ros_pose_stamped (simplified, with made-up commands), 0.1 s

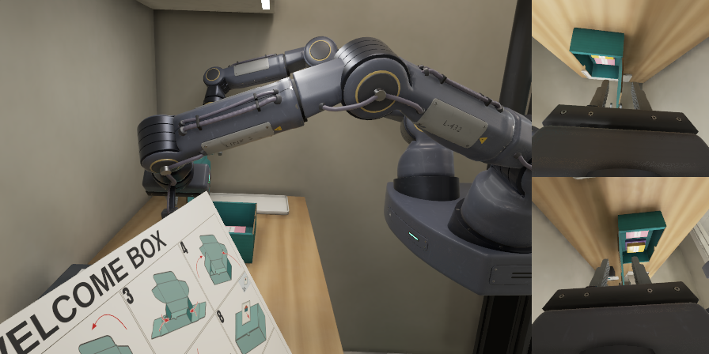R 627 -279 1004, 5 57 -82, -100 9 0, 40. L 654 51 967, -6 -76 -64, 100 -8 0, 40. Base. Camera 559 813 1222, -8 -96 -26, -100 7 4
right_pose: {position: {x: 0.6265, y: -0.2790, z: 1.0041}, orientation: {x: -0.643, y: 0.703, z: 0.205, w: 0.222}}
right_gripper: {position: 0.0405}
left_pose: {position: {x: 0.6537, y: 0.0513, z: 0.9672}, orientation: {x: 0.664, y: 0.617, z: -0.311, w: 0.286}}
left_gripper: {position: 0.0404}
base: {forward: 0.0000, left: 0.0000, turn_left: 0.000}

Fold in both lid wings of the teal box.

right_pose: {position: {x: 0.6289, y: -0.2629, z: 0.9780}, orientation: {x: -0.643, y: 0.703, z: 0.206, w: 0.222}}
left_pose: {position: {x: 0.6518, y: 0.0275, z: 0.9472}, orientation: {x: 0.667, y: 0.614, z: -0.313, w: 0.284}}
base: {forward: 0.0001, left: -0.0001, turn_left: 0.000}
